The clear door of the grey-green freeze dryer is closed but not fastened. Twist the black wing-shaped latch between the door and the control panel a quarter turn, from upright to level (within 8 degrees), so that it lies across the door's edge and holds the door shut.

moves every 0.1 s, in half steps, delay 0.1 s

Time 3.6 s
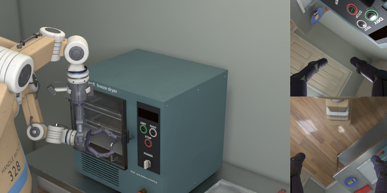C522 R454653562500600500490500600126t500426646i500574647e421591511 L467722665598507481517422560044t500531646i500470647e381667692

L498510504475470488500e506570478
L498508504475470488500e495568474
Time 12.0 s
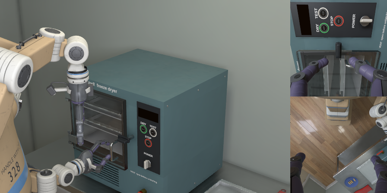C522 R454653562500600500490500600126t500426646i500574647e421591512 L462733672564500577504600497040t500529646i500472647e363723619

hold
hold
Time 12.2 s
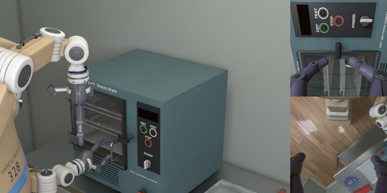C522 R454653562500600500490500600126t500426646i500574647e421591512 L462733672564500577504600497040t500529646i500472647e363723619

hold
hold
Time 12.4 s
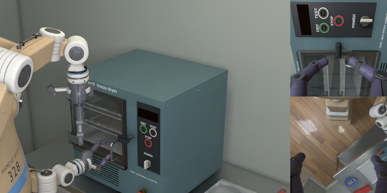C522 R453653562500600500490500600126t500426646i500574647e421591512 L462732672564500577504600497040t500529646i500472647e363723619

hold
hold
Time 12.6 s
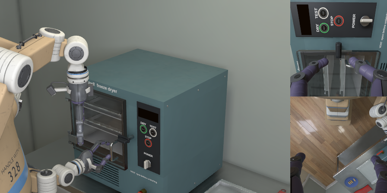C522 R453653562500600500490500600126t500426646i500574647e421591512 L462732672564500577504600497040t500529646i500472647e363723619

hold
hold
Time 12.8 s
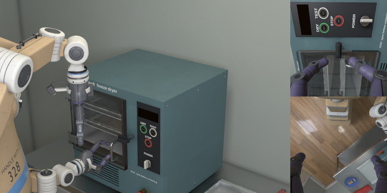C522 R453653562500600500490500600126t500426646i500574647e421591512 L462732672564500577504600497040t500529646i500472647e363723619

done
